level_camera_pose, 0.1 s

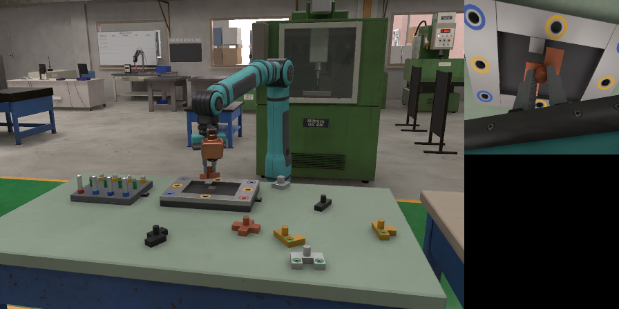R -81 387 1276, 0 100 0, 98 0 19, 17. Camera 1331, 0 26 97, 100 1 0
R480597569500600500598500519017

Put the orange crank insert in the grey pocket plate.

R480597569500600500598500519012
